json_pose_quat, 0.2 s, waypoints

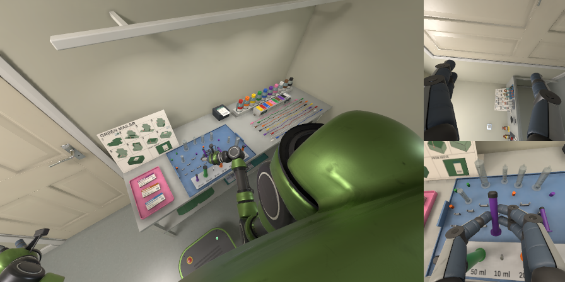R 527 -278 139, 77 9 -63, 9 -100 -3, 7, tips 0 -12 144, 12 12 146, -12 12 146. L 467 483 388, 83 56 0, 0 0 -100, 126, tips 0 75 145, 12 -74 147, -12 -74 147. Base. Head -33 52. Camera 95 -41 899, 52 -34 -78, -55 -84 0
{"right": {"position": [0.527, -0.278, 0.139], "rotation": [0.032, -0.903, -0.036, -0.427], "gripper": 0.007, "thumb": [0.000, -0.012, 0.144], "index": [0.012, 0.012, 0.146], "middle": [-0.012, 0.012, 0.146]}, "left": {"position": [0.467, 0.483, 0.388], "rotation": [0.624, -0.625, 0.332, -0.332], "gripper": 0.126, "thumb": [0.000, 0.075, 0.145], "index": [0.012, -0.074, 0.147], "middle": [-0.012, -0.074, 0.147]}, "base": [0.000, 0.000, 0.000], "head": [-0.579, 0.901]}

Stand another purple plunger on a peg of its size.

{"right": {"position": [0.486, -0.287, 0.149], "rotation": [0.045, -0.809, -0.044, -0.585], "gripper": 0.000, "thumb": [0.000, 0.005, 0.136], "index": [0.012, -0.002, 0.140], "middle": [-0.012, -0.001, 0.140]}, "left": {"rotation": [0.623, -0.626, 0.336, -0.328]}}
